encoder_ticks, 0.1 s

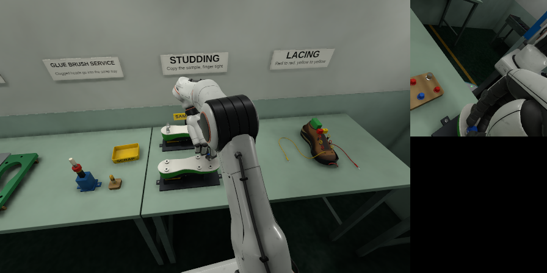R joints -5 38 75 -55 129 121, 583 -6 145, 0 -1 -100, -94 -33 0, 5, tips 22 52 176, 34 78 177, 9 78 177, -14 61 79, -31 59 72. Torso joints 538. Base. Camera 24 138 761, 73 -17 -67, -22 -97 0
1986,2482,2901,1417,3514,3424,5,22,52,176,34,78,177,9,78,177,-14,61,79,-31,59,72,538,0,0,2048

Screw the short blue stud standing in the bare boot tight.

2050,2508,2859,1541,3556,3616,0,22,60,173,33,74,176,9,72,175,-14,61,79,-30,59,72,538,0,0,2048
